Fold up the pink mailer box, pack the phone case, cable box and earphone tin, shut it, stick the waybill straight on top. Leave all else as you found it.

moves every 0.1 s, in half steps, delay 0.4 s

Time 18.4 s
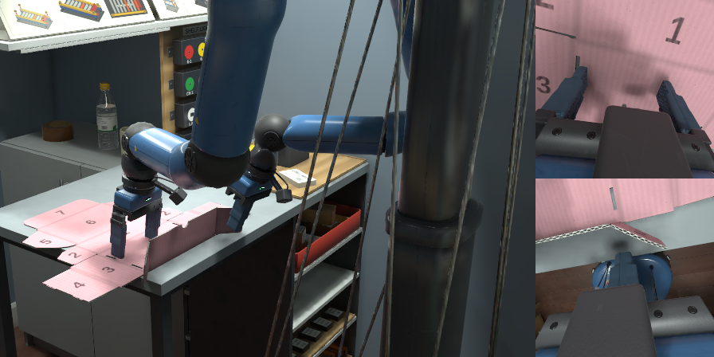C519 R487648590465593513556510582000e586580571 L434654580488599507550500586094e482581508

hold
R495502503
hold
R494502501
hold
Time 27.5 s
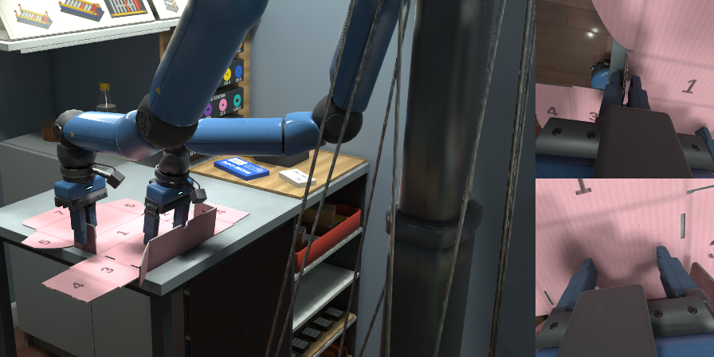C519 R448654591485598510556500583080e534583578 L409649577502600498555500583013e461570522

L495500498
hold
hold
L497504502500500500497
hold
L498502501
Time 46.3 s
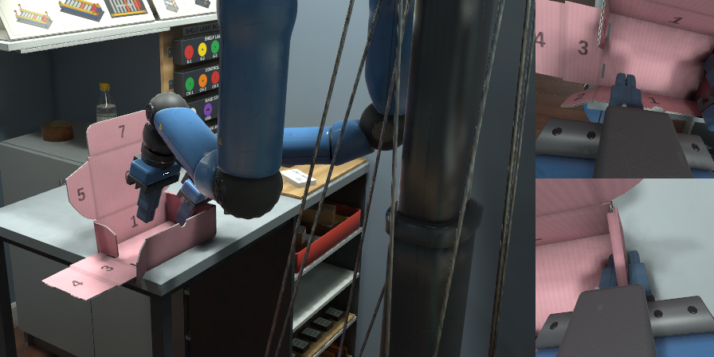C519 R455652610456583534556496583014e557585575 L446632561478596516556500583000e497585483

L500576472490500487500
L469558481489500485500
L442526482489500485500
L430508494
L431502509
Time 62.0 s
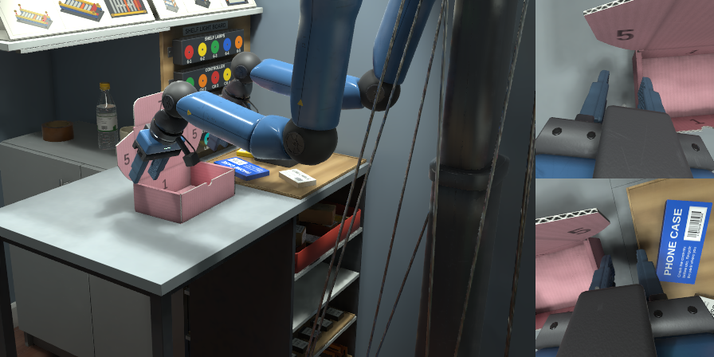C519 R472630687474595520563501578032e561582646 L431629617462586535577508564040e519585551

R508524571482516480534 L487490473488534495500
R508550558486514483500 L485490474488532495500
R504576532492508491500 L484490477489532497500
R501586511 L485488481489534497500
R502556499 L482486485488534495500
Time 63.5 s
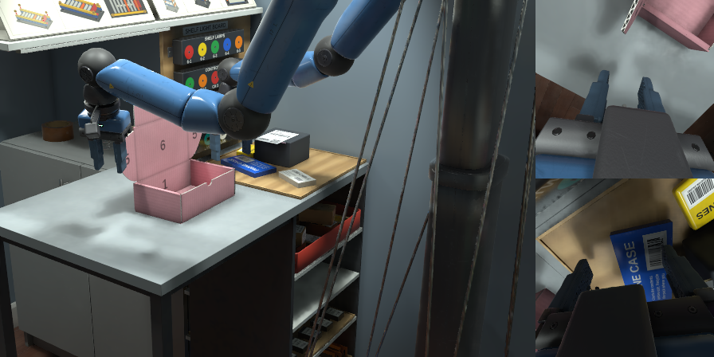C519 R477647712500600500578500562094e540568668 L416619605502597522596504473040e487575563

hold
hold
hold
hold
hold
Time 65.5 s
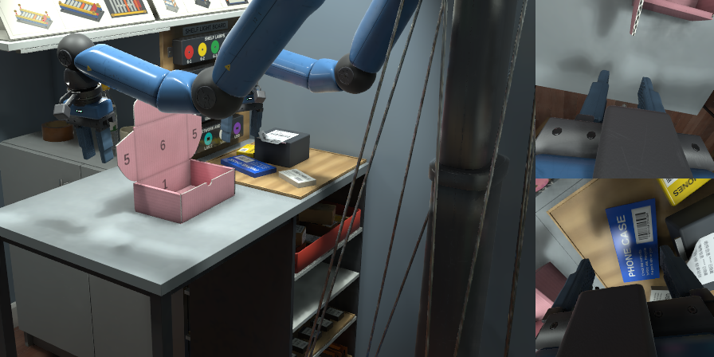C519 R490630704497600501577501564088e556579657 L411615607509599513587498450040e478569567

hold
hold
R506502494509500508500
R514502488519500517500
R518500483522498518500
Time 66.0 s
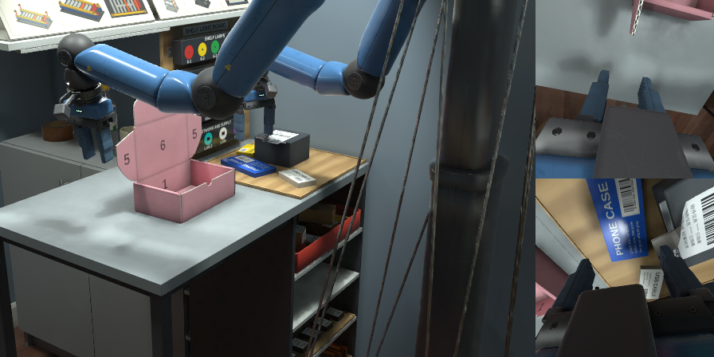C519 R493630703500600500577500564088e557579657 L411615607509599513587498450040e478569567

R516496484522498518500
R508496491513500511500
hold
L498500501
R498502501500500500500
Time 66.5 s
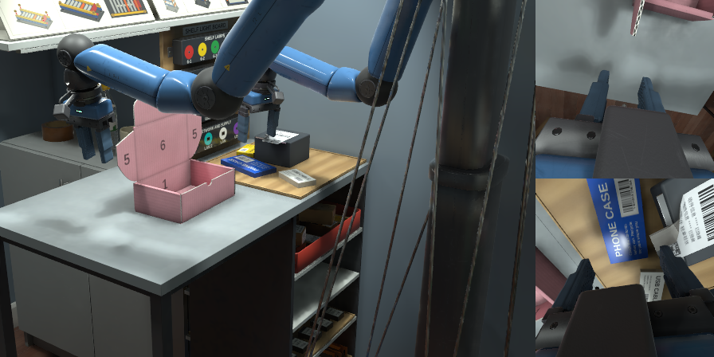C519 R495630701489599513576500565088e569584647 L411615607509599513587498450040e478569567

hold
R502504499
R503524498
R502544496
R499554498
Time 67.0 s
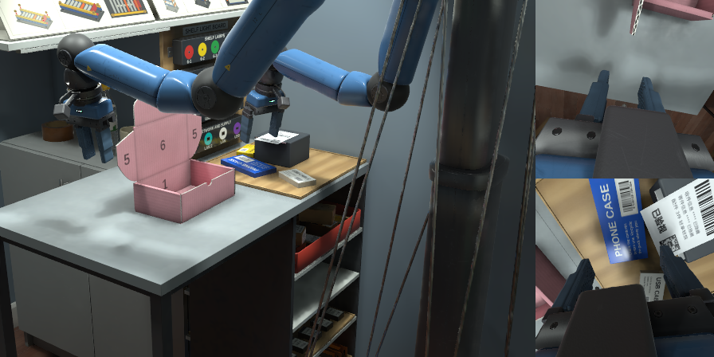C519 R496630700486598517577500564088e570584646 L411615607509599513587498450040e478569567

R498560501
R500582500
R501602502
R493510516497500499500
R500496528496500500503
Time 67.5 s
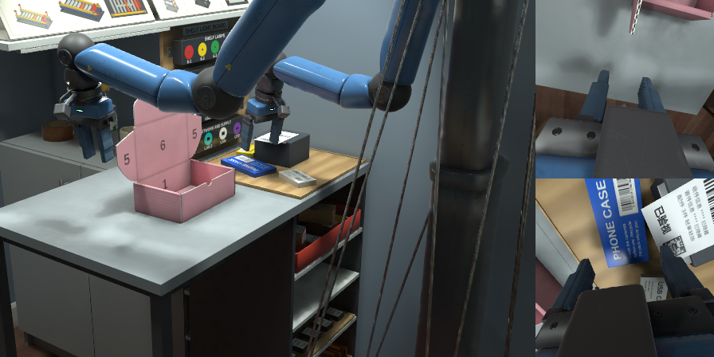C519 R496635700487597520577498564088e570584646 L412615606509599513587499450040e478569567

hold
hold
hold
R504510507
R504510507
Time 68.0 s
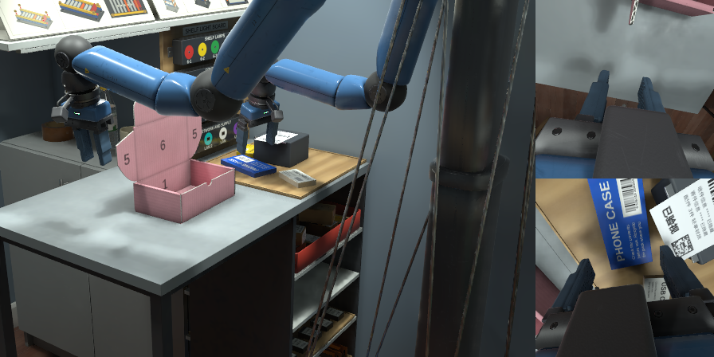C519 R494636699491597523578492563086e569584646 L410616607509599513587498450040e478569567

R503510505
R503508505
R502506503
R502504503
R501504502
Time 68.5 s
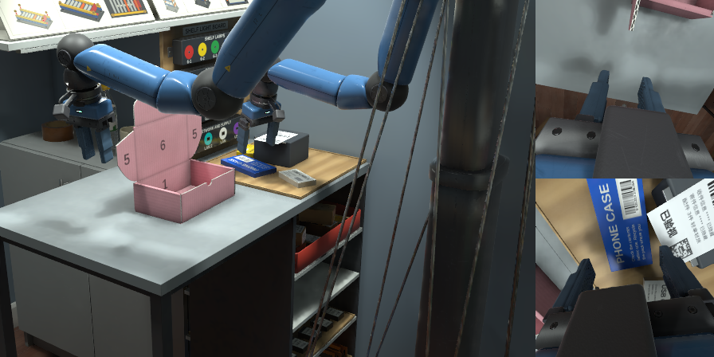C519 R494636699489597522577494563087e569584646 L411615607509599513587498450040e478569567

R501504502
R502502499
R502500499
R507502489503498505500
R520502466509498516500
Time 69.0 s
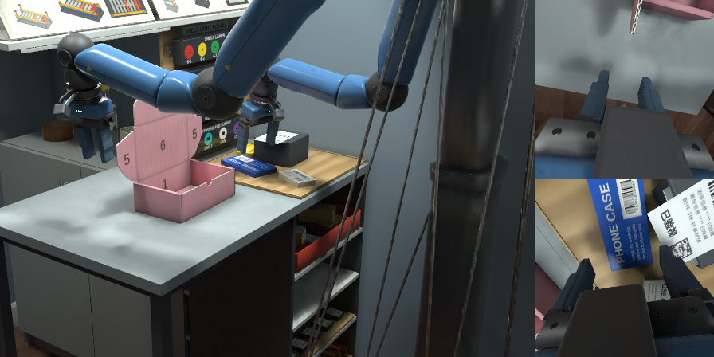C519 R494636699488597522577495563087e569584646 L411615607509599513587498450040e478569567

R528508456512498521507
R530514467512496521500
R525526488508498514500
R515538510
R501546522501500502500
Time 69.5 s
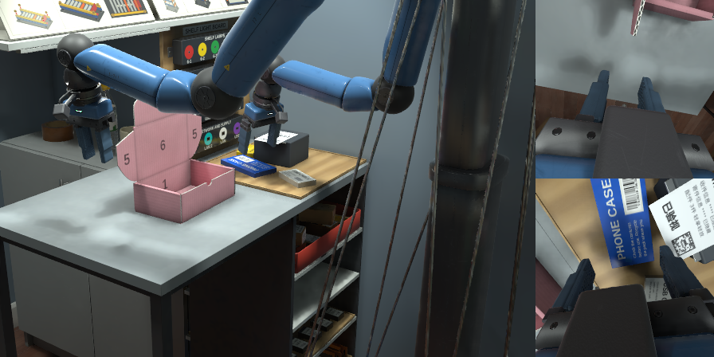C519 R496636695481595526577498564087e580585639 L411615607509599513587498450040e478569567

R491546524
R487538517
R488530511
R495520507
hold
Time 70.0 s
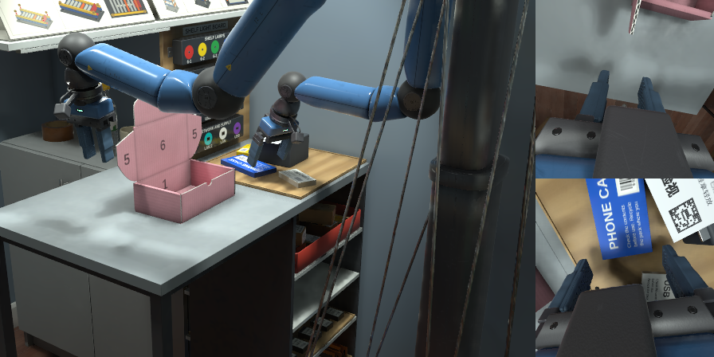C519 R500647695473591530576501565094e584586637 L411615607509599513587498450040e478569567

hold
R500500500500500500481
hold
hold
hold
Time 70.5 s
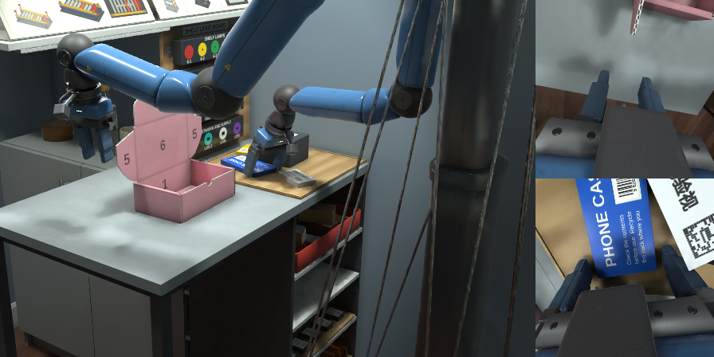C519 R498651697473591530576501565094e582585638 L411615607509599513587498450040e478569567

hold
hold
hold
hold
R500480484500492500500
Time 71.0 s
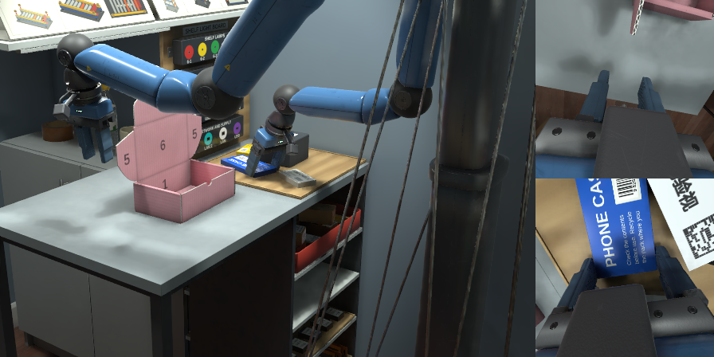C519 R498652697473591530576501565077e582585638 L411615607509599513587498450040e478569567

R502460467500484500500
R510444453500480500500
R518434446500478500500
R528424447500474500500
R533422456500472500500
R520450475500482500500
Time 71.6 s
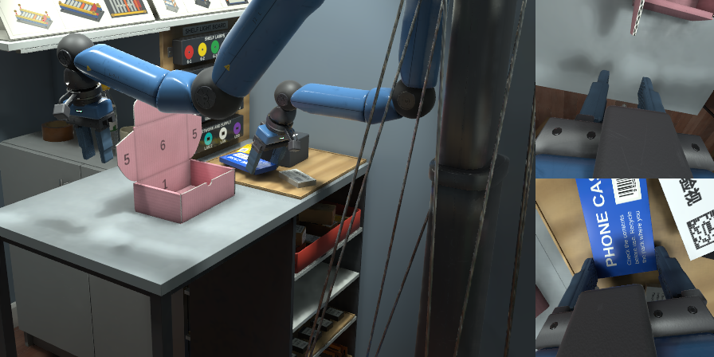C519 R498646692471591528571501571077e586586636 L411615607509599513587498450040e478569567

R505484493500494500500
hold
hold
R500500500
hold
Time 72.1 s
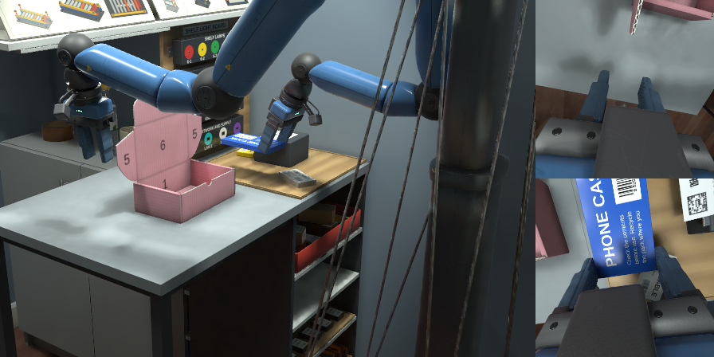C519 R505629682466591522555501583077e595585631 L411615607509599513587499450040e478569567

R502500499
hold
hold
hold
R489500485500484500500
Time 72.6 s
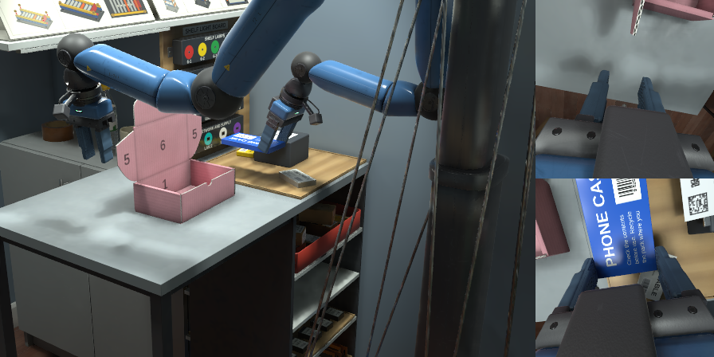C519 R504629682466591522555501583077e595585631 L411615607509599513587498450040e478569567

R478500473500466500500
R476500470501462502500
R476502470501462502500
R476502470500462500500
R476500470500462500500
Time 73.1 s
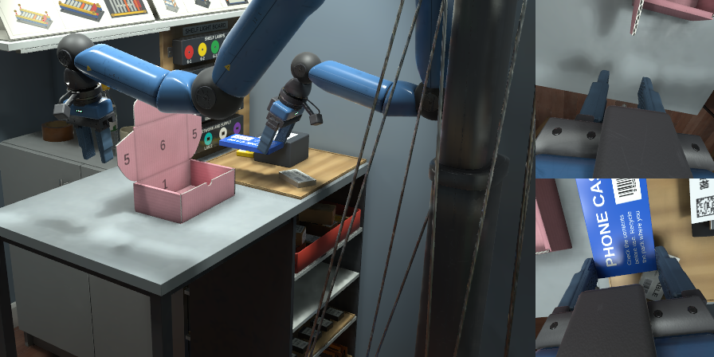C519 R502630679464591517544501590077e594585632 L411615607509599513587498450040e478569567

R476500470500462500500
R476500470500462500500
R474500471500462500500
R471500473500462500500
R469500474500462500500
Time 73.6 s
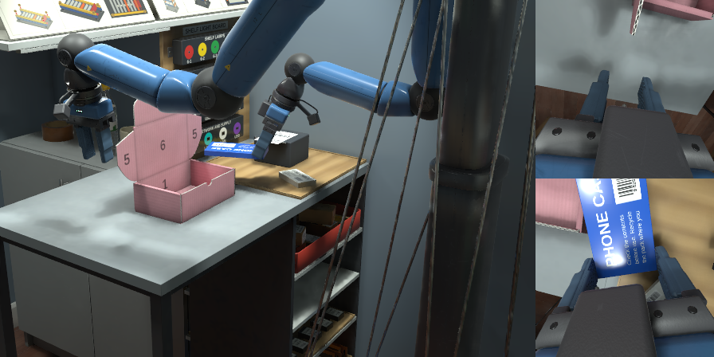C519 R495630670459591502506500600077e591585634 L411615607509599513587498450040e478569567

R467502478500462500500
R461502481498464501500
R458500483498464501500
R454500485501462502500
R453500486500462500500
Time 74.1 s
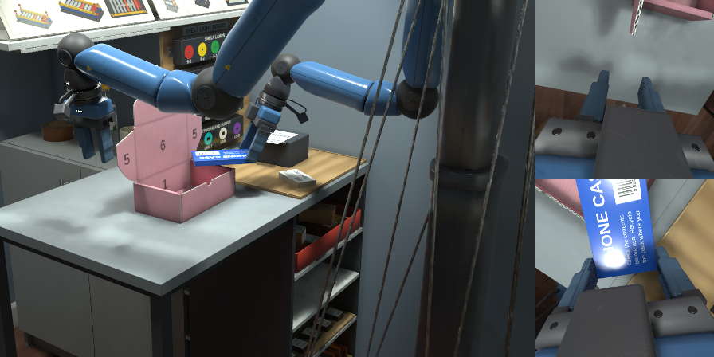C519 R486631662462591487469500595077e583586638 L411615607509599513587498450040e478569567

R451500487500462500500
R452500488500462500500
R452500488500462500500
R452500488501462502500
R454500487501464502500
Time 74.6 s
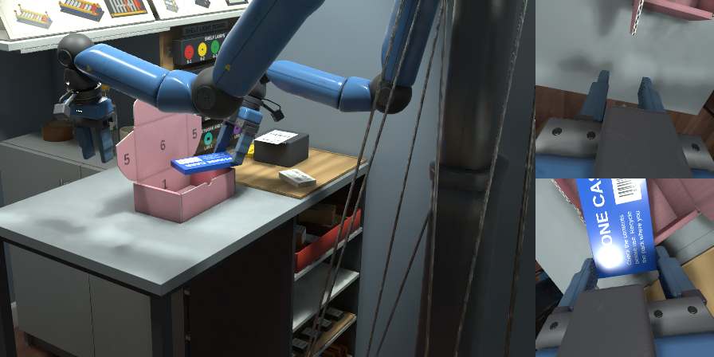C519 R473631658469591474437500578077e567584644 L411615607509599513587498450040e478569567

R457498490500466500500
R474498494500478500500
R492498498
hold
hold
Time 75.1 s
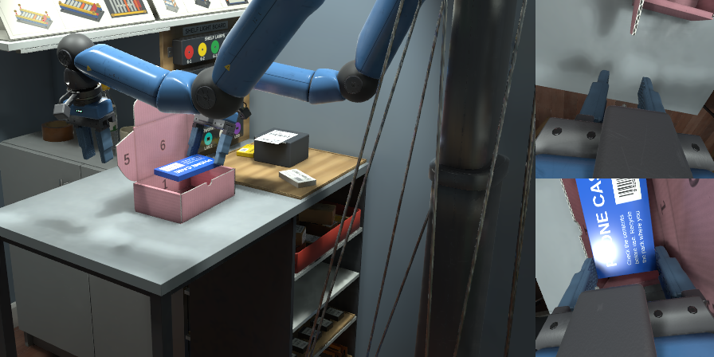C519 R460631655479591465415500552077e549578649 L411615607509599513587498450040e478569567

hold
hold
R500536500
R499570498
R500580500497502499500
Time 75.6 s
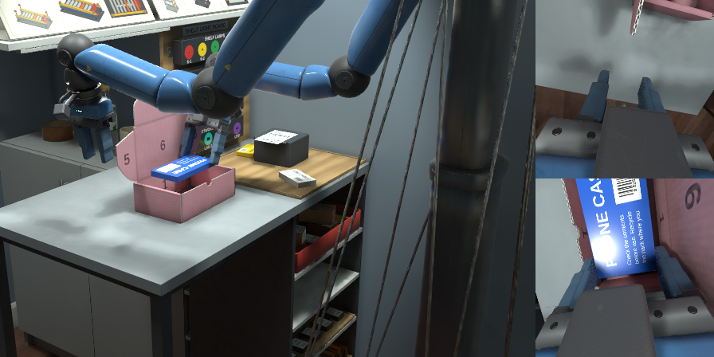C519 R460631655479591465414500551077e548577649 L411615607509599513587498450040e478569567

R500570500
R501554502
R500534500501500502509
R500516500
R502504499
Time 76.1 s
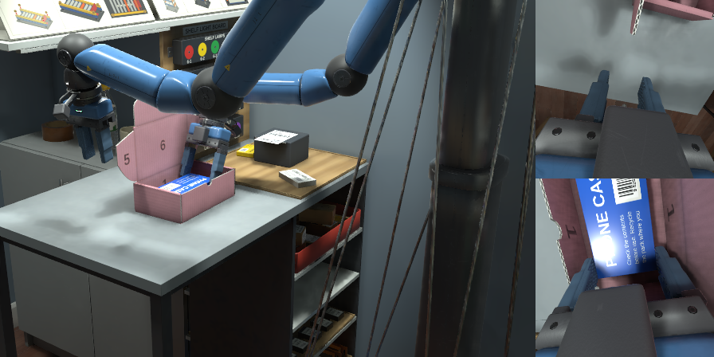C519 R460648655479591464414501552077e546576650 L411615607509599513587498450040e478569567

hold
hold
hold
hold
hold
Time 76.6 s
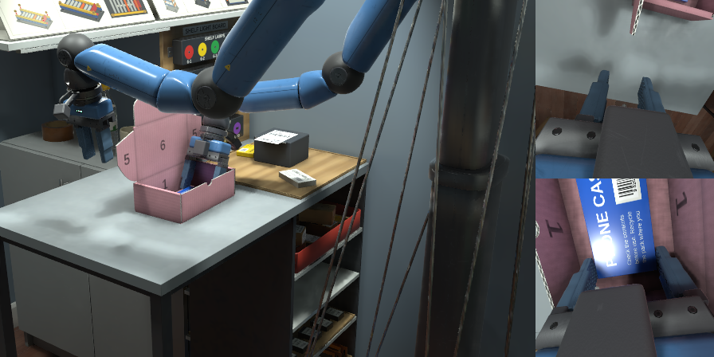C519 R460652655479591465414500552086e544575651 L411615607509599513587498450040e478569567

R500454500502500499500
R503408501502498499500
R517402506504490500500
R533418513507482501500
R546454520511474499500
R556488526513468499500
R562506527515464498500
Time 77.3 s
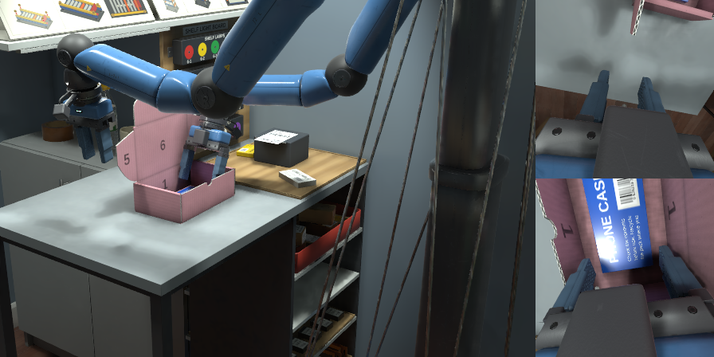C519 R460640656479592466414499550086e548577650 L411615607509599513587498450040e478569567

R563510526515464498495
R562508527513466499500
R562510527513466499500
R562510527515466498500
R560510528516466500500
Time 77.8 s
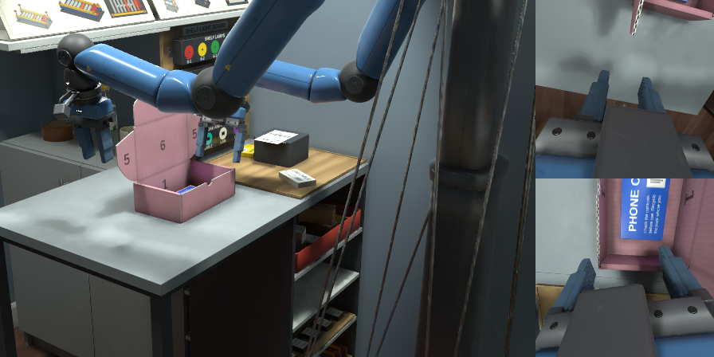C519 R476633662489596473402495521086e557580648 L411615607509599513587498450040e478569567

R560510528516466500500
R560510528515466498500
R560510528515466498500
R560510528513466499500
R565514530513466499500
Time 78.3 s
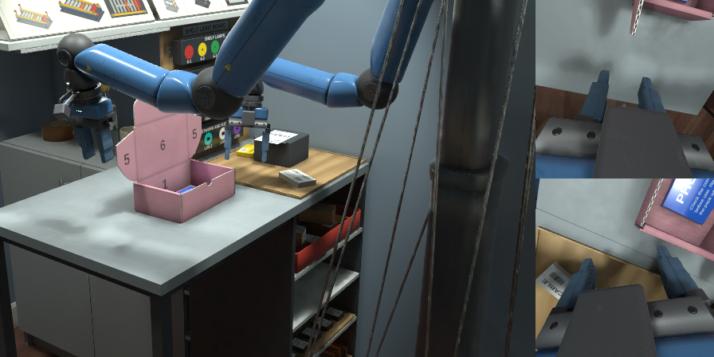C519 R493636670496599485401494488081e567584645 L411615607509599513587498450040e478569567

R571522531515468498500
R576538533512476500500
R573548532505488501500
R546532520502496499500
R516510507
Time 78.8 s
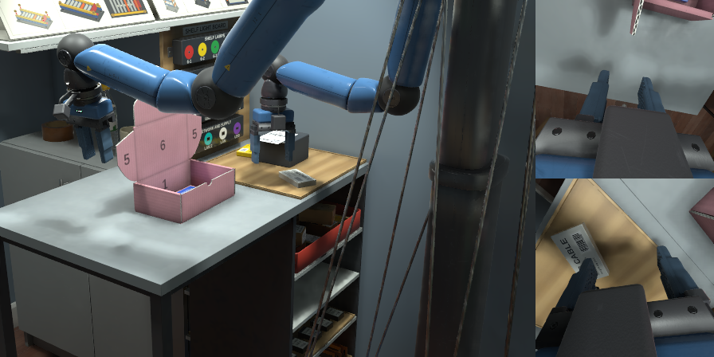C519 R511640678500600498410499456081e580585640 L411615607509599513587498450040e478569567

hold
R499500498
R499500498
hold
R501508502
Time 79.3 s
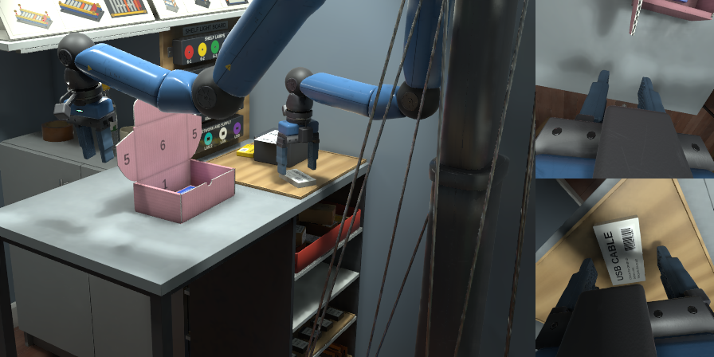C519 R521646683500600500413500451081e586586636 L411615607509599513587498450040e478569567

R502522503
R503528505
R501526502
R500518500
hold
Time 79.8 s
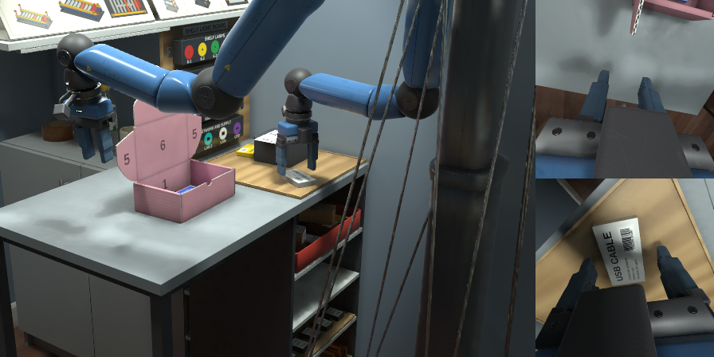C519 R521649683500600500413500451081e585586636 L411615607509599513587498450040e478569567

hold
R500498500501500502471
hold
hold
hold
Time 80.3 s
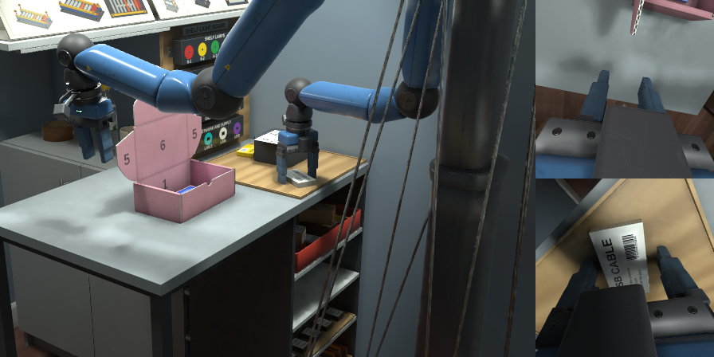C519 R521653684500600500413500451081e585586636 L411615607509599513587498450040e478569567

hold
R502500499
hold
hold
hold
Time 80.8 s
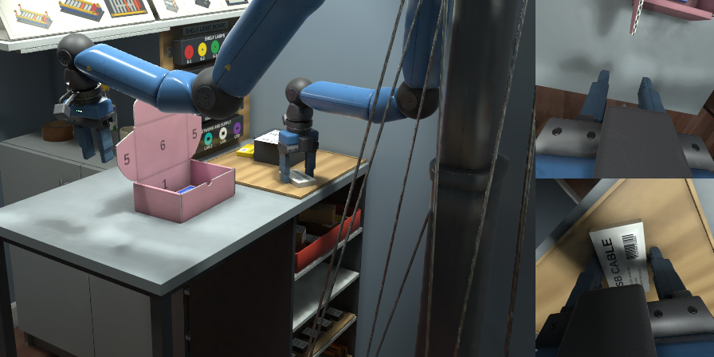C519 R521653684500600501413500451055e585586636 L411615607509599513587498450040e478569567

R494456497500502500500
R482414489500504500500
R462410478500510500500
R442424466499516498500
R425444458499522498500
R419464454498530501500
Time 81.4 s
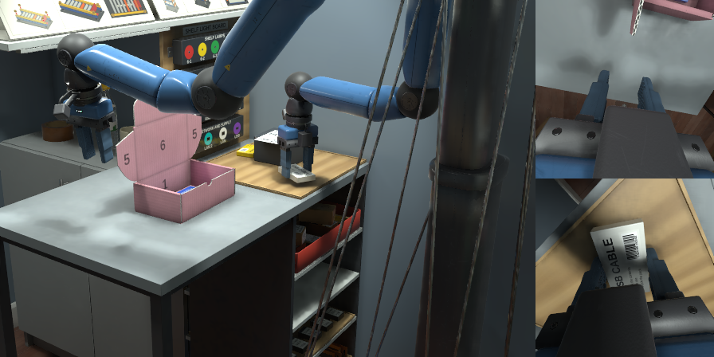C519 R520644683499600501412500453054e585586636 L411615607509599513587498450040e478569567

R420484456498534501500
R424496456498536501500
R426502455500536500500
R427502457500536500500
R425502458498538501500
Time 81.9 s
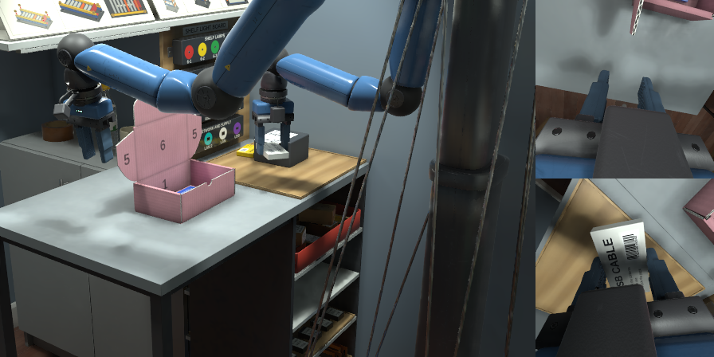C519 R498631670500600500402500478054e573585641 L411615607509599513587498450040e478569567

R425504458499538503500
R425504458500536500500
R426502459498536501500
R428502458499536503500
R427502457501536502500
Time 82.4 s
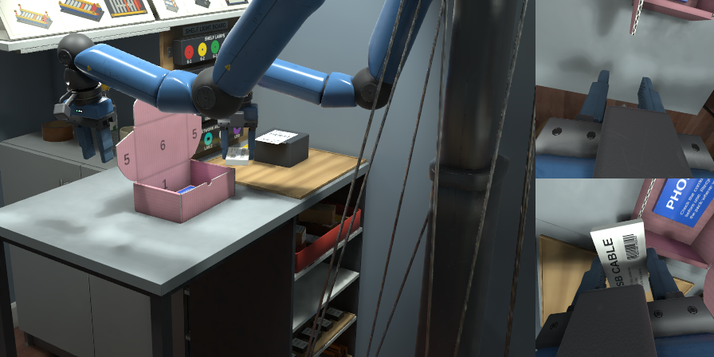C519 R479632659500600500400500510054e557581643 L411615607509599513587498450040e478569567

R427502457500536500500
R432502461498534501500
R458500475498522501500
hold
hold
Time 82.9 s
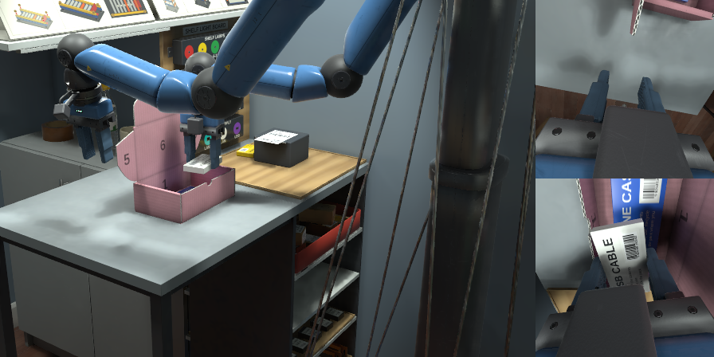C519 R459633648500600500410500543054e538573641 L411615607509599513587498450040e478569567

R504498502
hold
hold
R498530501501498502500
R498560501
